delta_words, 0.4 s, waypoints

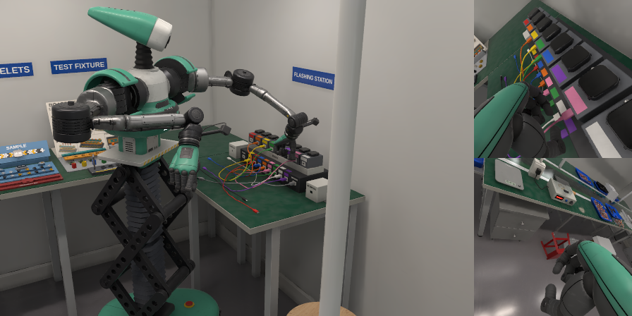R -128 512 1183, 0 100 0, -11 0 -99, 8, tips 18 30 107, 18 64 108, 6 44 74, -10 40 66, -21 39 60. L 218 641 1854, 8 100 -3, 48 -6 -88, 9, tips 18 -30 107, 18 -64 108, 6 -44 75, -10 -41 64, -22 -40 58. Base. Camera 763, 0 32 95, 100 0 0

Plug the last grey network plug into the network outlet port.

R right 0 close 1t500500500i500500500m500500500l500500500 L left 49 up 35 near 27 tipaway 2 cw 27 tipleft 2 open 1t500500500i500500500m500500500r500501501l500501501 B500500500
